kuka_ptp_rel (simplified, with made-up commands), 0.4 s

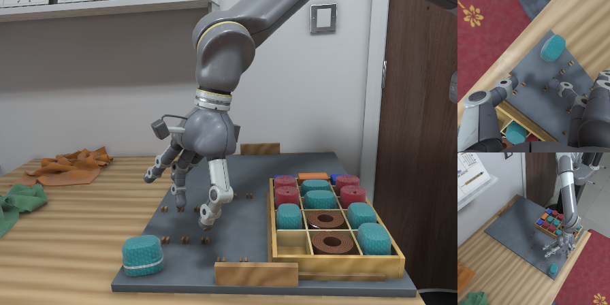R joints -15 61 33 68 -54 54 80, 706 409 143, 23 14 -96, 75 -65 8, 61, tips 0 -43 176, 30 122 159, 0 41 178, -30 123 158. Torso joints 809. Camera 504 932 423, 23 -92 -31, -97 -22 -6

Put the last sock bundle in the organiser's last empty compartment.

PTP_REL {A1 -5.07, A2 10.63, A3 -4.47, A4 -21.88, A5 4.61, A6 4.02, A7 14.26}
GRIP(61.3)
